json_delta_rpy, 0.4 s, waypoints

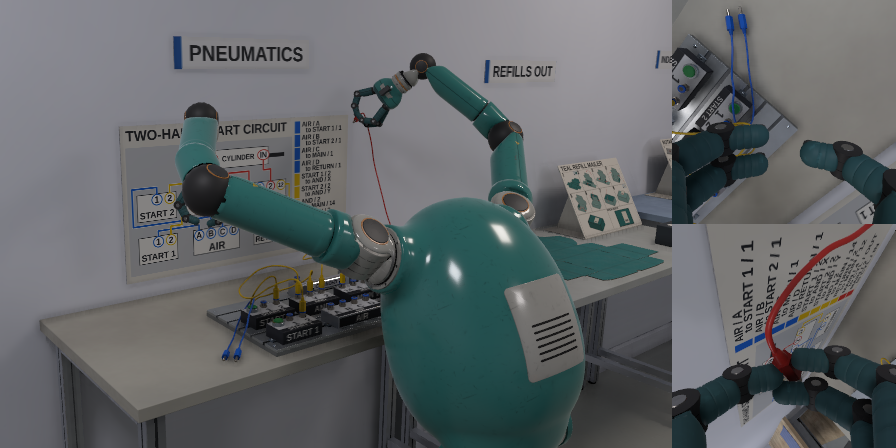R 617 -210 1299, 61 48 -63, -62 -21 -76, 0, tips 0 -9 130, 12 13 132, -12 -1 127. L 433 383 1102, -1 0 -100, 76 65 -1, 21, tips 0 20 130, 12 -18 130, -12 -18 131. Base. Camera -954 1145 1489, 75 -62 -24, -63 -78 2

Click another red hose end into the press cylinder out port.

{"right": {"position": {"x": 30.1, "y": 153.5, "z": -54.1}, "rotation": {"roll": -13.5, "pitch": -8.3, "yaw": 12.1}, "thumb": {"thumb_x": 0.0, "thumb_y": 8.5, "thumb_z": -5.5}, "index": {"index_x": 0.0, "index_y": -15.4, "index_z": -9.4}, "middle": {"middle_x": 0.0, "middle_y": -1.1, "middle_z": -1.1}}, "left": {"position": {"x": -0.1, "y": 0.3, "z": -0.5}, "thumb": {"thumb_x": 0.0, "thumb_y": 0.3, "thumb_z": -0.1}, "index": {"index_x": 0.0, "index_y": 0.1, "index_z": 0.1}, "middle": {"middle_x": 0.0, "middle_y": 0.2, "middle_z": -0.1}}}
